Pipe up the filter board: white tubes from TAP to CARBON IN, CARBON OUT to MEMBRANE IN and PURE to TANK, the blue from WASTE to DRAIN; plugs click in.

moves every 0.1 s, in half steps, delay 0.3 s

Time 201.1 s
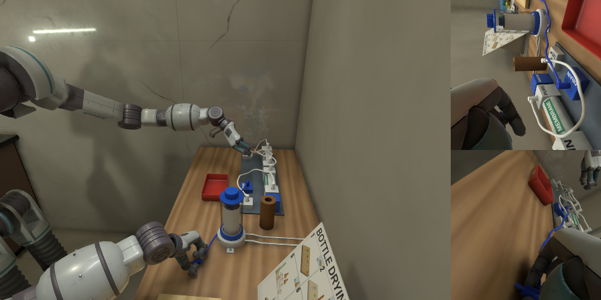C525 R476678403540592494528494596002t524541632i527572634m509555592e357632320 L529640536581559498499505600013t524465633i526418635m509446593e376605570

Ri503483492m500500496
Rt503517492m500500496
Rm500500496
hold
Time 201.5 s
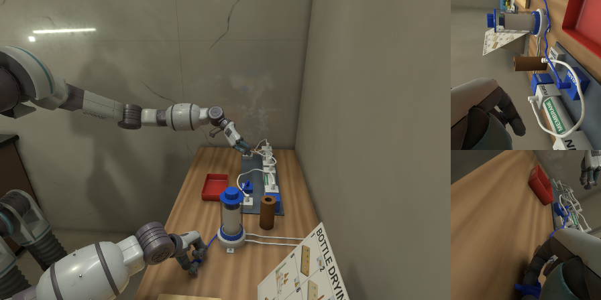C525 R476678403540592494528494596000t523544631i531571633m509554587e356632320 L529640536581559498499505600013t524465633i526418635m509446593e376605570

Rt504518492i501483491m500500496
R502506500502500502500
R502504500502500516500
R500504500505500529500m500501498
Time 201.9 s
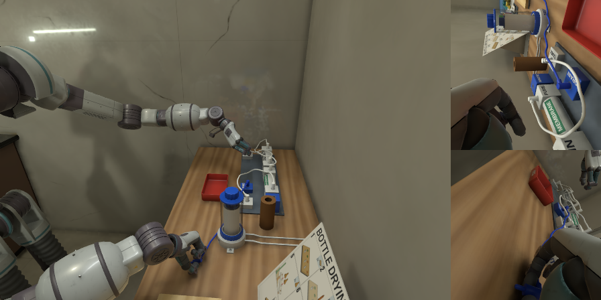C525 R476678403540592494528494596000t523544631i529571634m509554583e356632320 L529640536581559498499505600013t524465633i526418635m509446593e376605570

R502504500506502537500
R500502498506502535500t504516493i501484492m500501499
R500502500503500523500t503510495i500489494m500500503
R500500500t502500499i499501499m500498508
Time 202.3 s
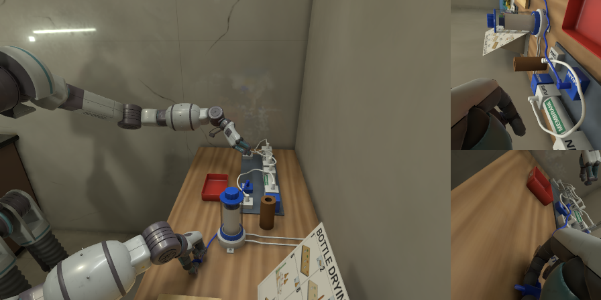C525 R476679403527596497529495595000t523544631i530571634m509555579e360631321 L529640536581559498499505600013t524465633i526418635m509446593e376605570

R500500500500500502500t501492502i499510501m500498510
Rt500492502i498511501m500500508
Rt500491502i498510502m500501507
Rt500496500i499506501
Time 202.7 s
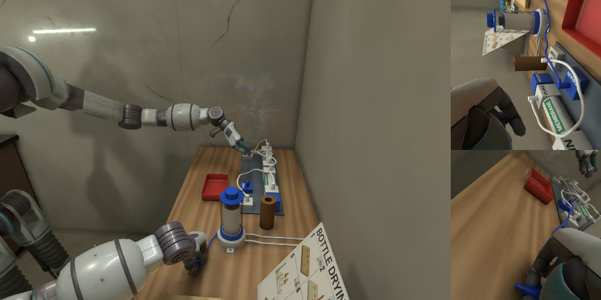C525 R475679403514599499530496595001t524542632i527572634m509554584e366629324 L529640536581559498499505600013t524465633i526418635m509446593e376605570

Ri500502500
hold
Rt500501500i500499500
R500500500
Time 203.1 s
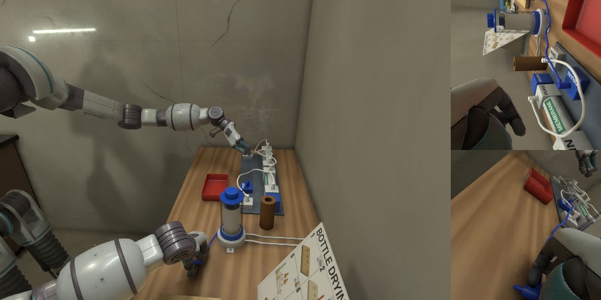C525 R475679403514599499530496595015t524534633i526583635m509554593e366629324 L529640536581559498499505600013t524465633i526418635m509446593e376605570

Rt500503499i500497499m500500499
R500496500t501507498i501494498m500500496
R500480500t501510497i502491497
R500462498500500502500t500498501i500501501m500500501
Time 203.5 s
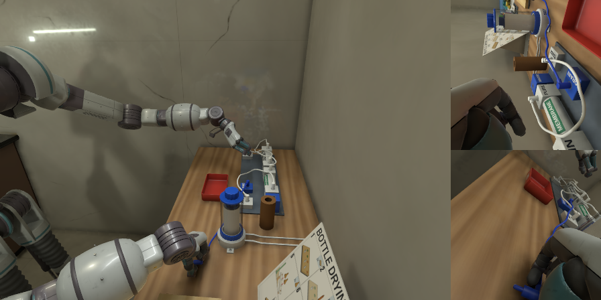C525 R475679403514599499530496595014t524534633i526583635m509554593e366629324 L529640536581559498499505600013t524465633i526418635m509446593e376605570

R506456497501500506500m500500503
R513460493502500514500
R522470484503502525500
R527480479507502531500
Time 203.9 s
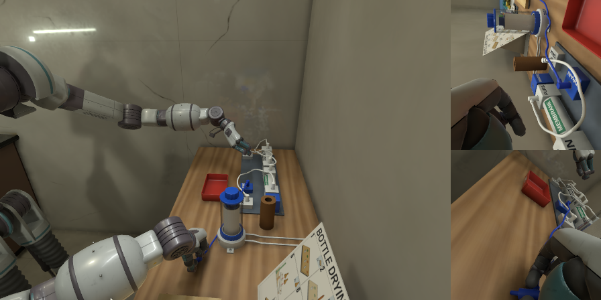C525 R475673403513599499531497595007t525539632i527578634m509554591e367627323 L529640536581558498499505600013t524465633i526418635m509446593e376605570

R527486479507502531500
R520490486505500525500
R511494493
R502498498500500504500
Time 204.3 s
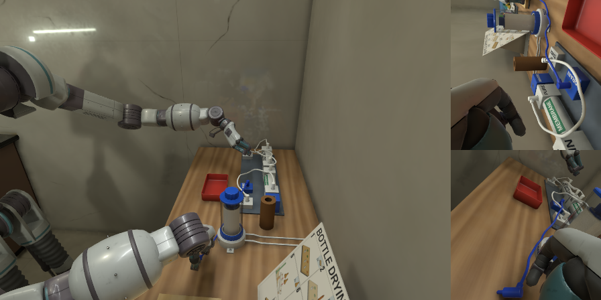C525 R479668400495600503532499595013t524535633i526581635m509554593e375622325 L529640536581559498499505600013t524465633i526418635m509446593e376605570

R498500500
hold
hold
hold
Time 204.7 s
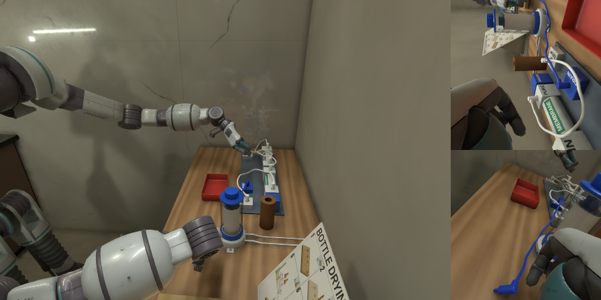C525 R481667399486599505532500595013t524535633i526581635m509554593e380620328 L529640536581559498499505600013t524465633i526418635m509446593e376605570

R500502500
R500502498
hold
hold
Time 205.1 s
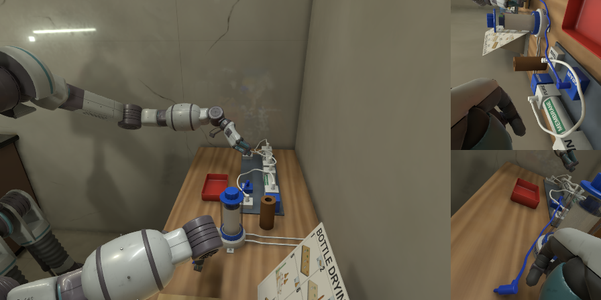C525 R481667398487599504532500595013t524535633i526581635m509554593e380619328 L529640536581559498499505600013t524465633i526418635m509446593e376605570

hold
R486502513500496502500
R473506523502494504500
R469510527
R473512523
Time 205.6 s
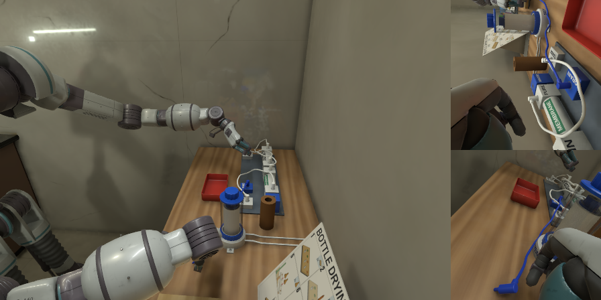C525 R480667398487599504532500595013t524535633i526581635m509554593e380619328 L529640536581559498499505600013t524465633i526418635m509446593e376605570

R484518514
R493526505500500500500
R500528500
R504526498
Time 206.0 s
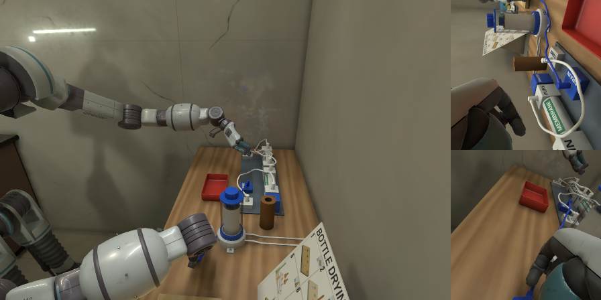C525 R474669404485599505529500596013t524535633i526581635m509554593e378622328 L529640536581559498499505600013t524465633i526418635m509446593e376605570

R506522497
R506516497
R506514497
R506514499
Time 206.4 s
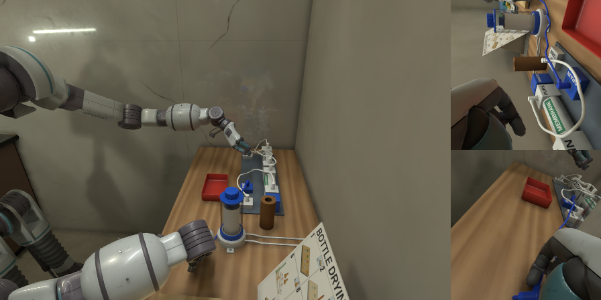C525 R475675404485599505529500596013t524535633i526581635m509554593e377624330 L529640536581559498499505600013t524465633i526418635m509446593e376605570

R506514499
R504512498
hold
hold
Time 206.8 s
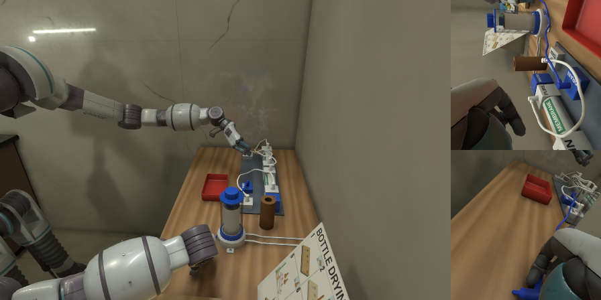C525 R476678403485599505529500596013t524535633i526581635m509554593e378624331 L529640536581559498499505600013t524465633i526418635m509446593e376605570

hold
hold
hold
R500498502
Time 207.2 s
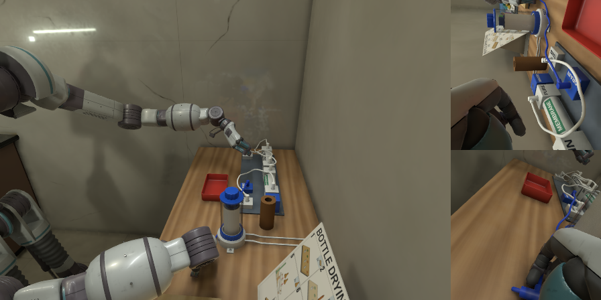C525 R476679403485599505529500596013t524535633i526581635m509554593e378624332 L529640536581559498499505600013t524465633i526418635m509446593e376605570

hold
hold
hold
Rt500504500i500497500
Rt500505500i500495500
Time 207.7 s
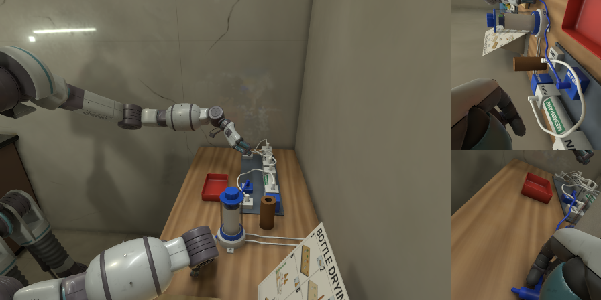C525 R476679403485599505529500596013t524535633i526581635m509554593e378624332 L529640536581559498499505600013t524465633i526418635m509446593e376605570

hold
Ri501495500
Ri501495500
Rt500502500
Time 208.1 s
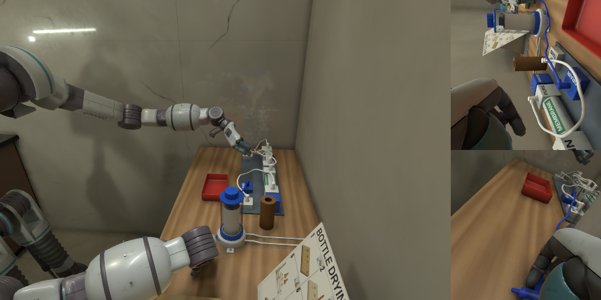C525 R476679403485599505529500596007t524539633i526578635m509554593e378624332 L529640536581559498499505600013t524465633i526418635m509446593e376605570

Rt499503500i500495501
Rt500503498i500497498
Rt501512494i502489494m500500497
Rt503520490i504482489m500499496
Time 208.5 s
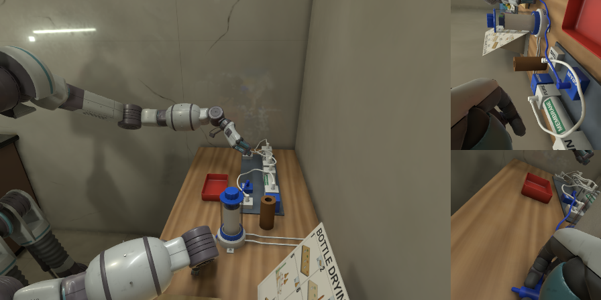C525 R476679403485599505529500596004t524540634i527573635m509554593e378624332 L529640536581559498499505600013t524465633i526418635m509446593e376605570

Rt503521490i504481489
R500502500m500500496e501494494
Rm500500496
R500502498m500500496
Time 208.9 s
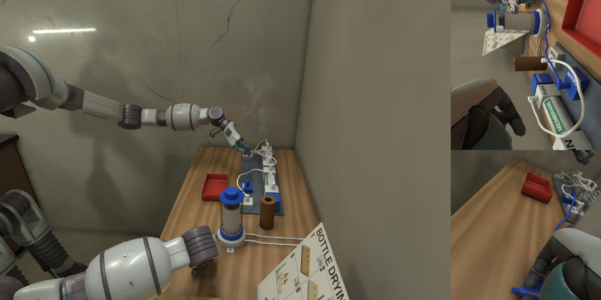C525 R476679403485599505529500596000t524542632i527571634m509554589e378624332 L529640536581559498499505600013t524465633i526418635m509446593e376605570

Rm500500496
R500502500
R500502500m500500496
hold
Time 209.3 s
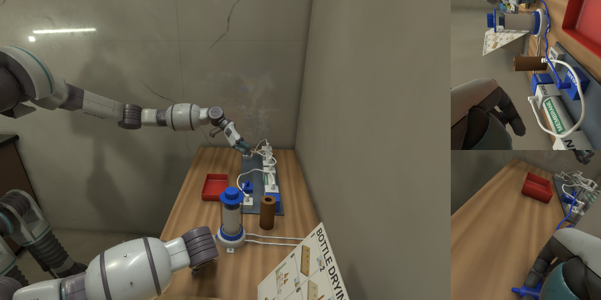C525 R476679403485599505529500596000t524543632i527571635m509554585e378623331 L529640536581559498499505600013t524465633i526418635m509446593e376605570

R500502500m500501497
hold
hold
R495462506498500498500
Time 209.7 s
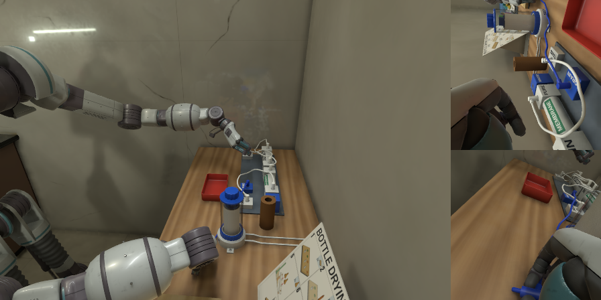C525 R476679403485599505529500596000t524543632i527571635m509554580e378623331 L529640536581559498499505600013t524465633i526418635m509446593e376605570

R486426515498500496500
R463418538497502488500
R436440563494502479500
R438446584493502473500
R464434590493504471500
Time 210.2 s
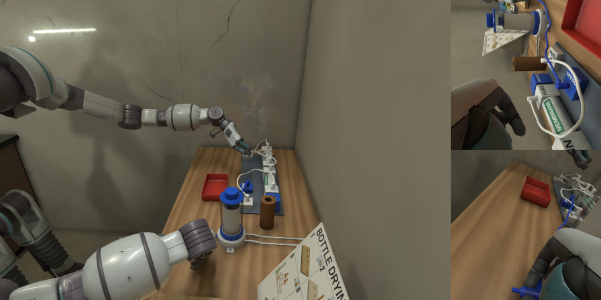C525 R475671404487599504529500596000t524543632i527571635m509555579e378622329 L529640536581559498499505600013t524465633i526418635m509446593e376605570

R496428592493504471500
R518430589493502473500
R535426582493502475500
R541426579493502475500
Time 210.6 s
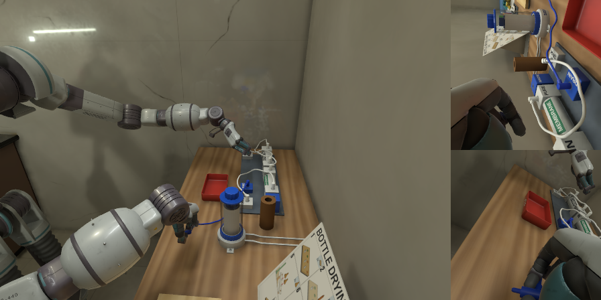C525 R465658420505600499532499595000t524543632i527571635m509555579e373625326 L529640536581558498499505600013t524465633i526418635m509446593e376605570

R548426576493504475500
R552430572493502475500
R561432569493502473500
R567436568493502473500
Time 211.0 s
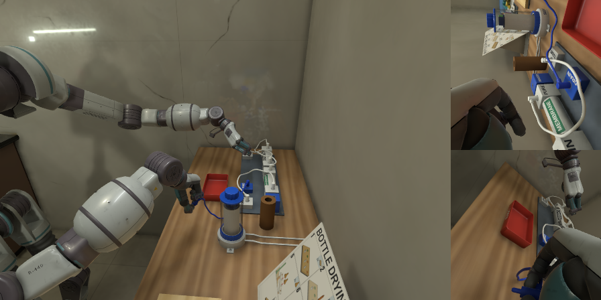C525 R472642437524597493533499594000t524543632i527571635m509555579e383622336 L529640536581559498499505600013t524465633i526418635m509446593e376605570

R578442561493504473500
R586448554493504473500
R596460545493502473500
R600472538493502473500
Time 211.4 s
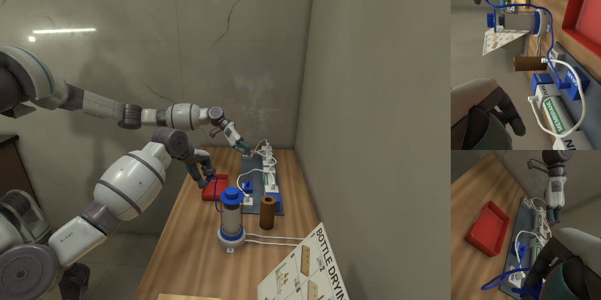C525 R485628452540591487535498594000t524543632i527571635m509555579e394616349 L529640536581559498499505600013t524465633i526418635m509446593e376605570

R607490532493502473500
R607508530493502471500
R606534528493502471500
R600554525493502471500
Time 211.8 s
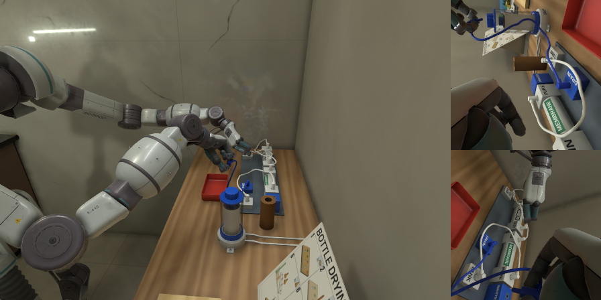C525 R506618462556581481537497593000t524543632i527571635m509555579e404608362 L529640536581559498499505600013t524465633i526418635m509446593e376605570

R592570523493500473500
R586580520493500473500e506494557
R585586518493502473500e514474556
R579588515493502475500e517466562
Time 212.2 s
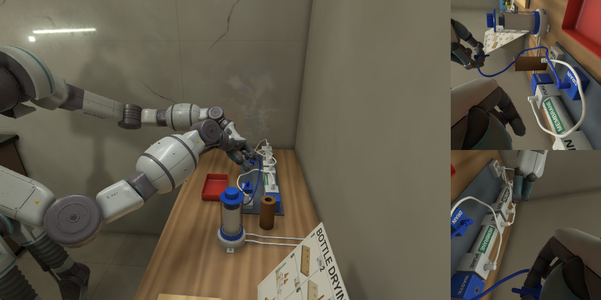C525 R528623468569568475538495592000t524543632i527571635m509555579e408605375 L529640536581559498499505600013t524465633i526418635m509446593e376605570

R553588510494500479500e508480557
R528582503496498483500e497500544
R508550499e493506523
R500520496e495506507
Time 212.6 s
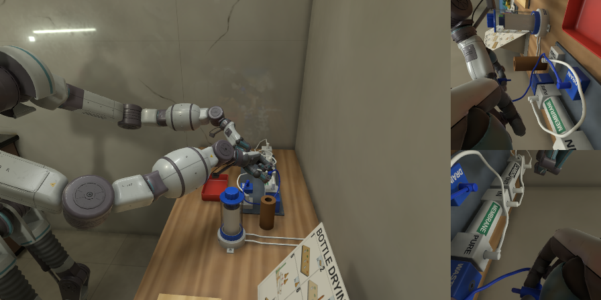C525 R547638472579553471538493592000t524543632i527571635m509555579e410600389 L529640536581559498499505600013t524465633i526418635m509446593e376605570

R498506496500500500500e498502500
R498508496
hold
hold
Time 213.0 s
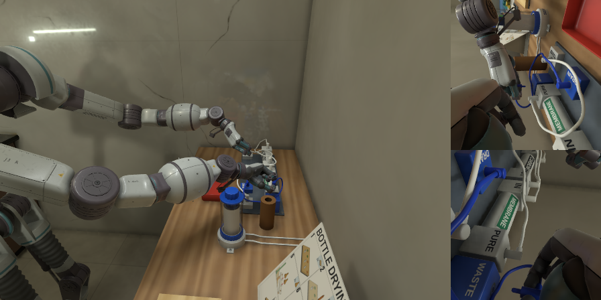C525 R551648473583547470537492593000t524543632i527571635m509555579e410600395 L529640536581558498499505600013t524465633i526418635m509446593e376605570

hold
hold
R500502498
hold
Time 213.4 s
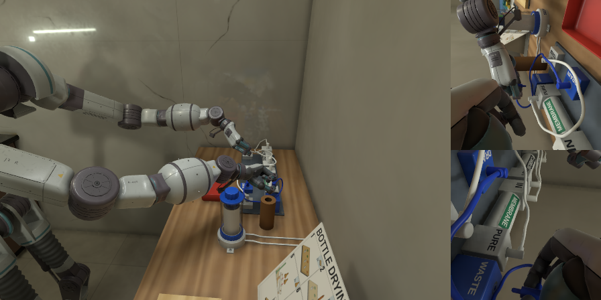C525 R551649473583547470537493592000t524543632i527571635m509555579e410600395 L529640536581559498499505600013t524465633i526418635m509446593e376605570

hold
hold
hold
R502506500500500504500
R504514498499500508500e511476507
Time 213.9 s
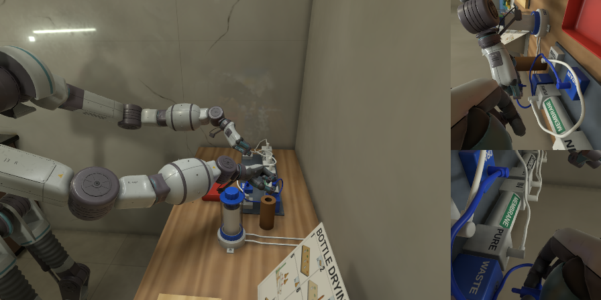C525 R551650472583547470537493592000t524543632i527571635m509555579e410600395 L529640536581559498499505600013t524465633i526418635m509446593e376605570

R504516498499500510500e515468510
R506512497499500510500e513470510
R502508498e509482507
Re504492502
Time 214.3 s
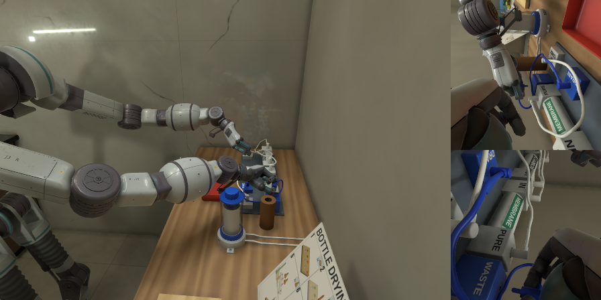C525 R551651472582549470538494593000t524543632i527571635m509555579e411598396 L529640536581559498499505600013t524465633i526418635m509446593e376605570

hold
hold
hold
R497502506
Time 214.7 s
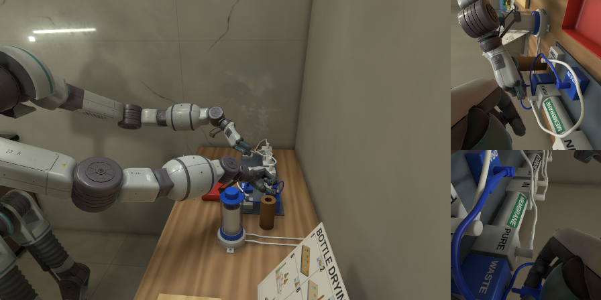C525 R551653472580552470538496593000t524543632i527571635m509555579e412594397 L529640536581559498499505600013t524465633i526418635m509446593e376605570

R495504507500500502500
R495510507e504494502
R498512502e506492503
R504510496
